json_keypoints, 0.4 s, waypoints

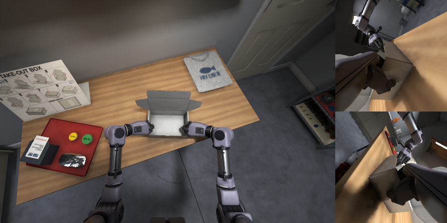R 411 -123 42, 49 26 -83, -12 96 24, 4, tips 14 40 122, 22 59 124, 5 59 124, -12 43 56, -28 40 51. L 419 117 40, 50 -23 -83, 14 97 -19, 3, tips 14 -39 122, 21 -57 124, 5 -57 125, -12 -44 56, -28 -40 51. Base. Head 0 69. Camera 217 0 809, 37 0 -93, 0 -100 0
{"right": {"points": [351.9, -155.2, 141.9, 412.2, -134.9, 39.5, 409.3, -112.0, 45.1], "thumb": [14.4, 40.0, 122.2], "index": [21.5, 58.9, 124.1], "middle": [5.0, 58.7, 124.1], "ring": [-11.8, 42.9, 56.0], "little": [-27.7, 40.0, 50.8]}, "left": {"points": [359.0, 145.5, 140.2, 420.5, 128.7, 37.8, 417.2, 106.0, 42.2], "thumb": [13.5, -39.0, 122.5], "index": [21.4, -57.5, 124.3], "middle": [5.0, -57.2, 124.6], "ring": [-11.9, -43.8, 55.6], "little": [-27.7, -39.8, 51.1]}, "base": [0.0, 0.0, 0.000], "head": [0.000, 1.198]}

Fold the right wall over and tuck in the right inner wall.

{"right": {"points": [343.2, -148.0, 127.5, 403.7, -133.7, 24.4, 401.9, -113.3, 28.2], "thumb": [18.9, 66.4, 109.1], "index": [20.2, 47.4, 119.0], "middle": [5.0, 46.8, 117.5], "ring": [-11.7, 43.0, 55.5], "little": [-27.3, 39.5, 51.1]}, "left": {"points": [354.7, 145.7, 123.8, 414.2, 128.2, 20.6, 411.4, 108.8, 24.2], "thumb": [19.5, -67.7, 108.1], "index": [20.3, -43.7, 118.8], "middle": [5.0, -40.8, 116.4], "ring": [-11.8, -42.2, 56.6], "little": [-27.5, -40.1, 51.7]}, "base": [0.1, 0.1, 0.000], "head": [0.003, 1.199]}
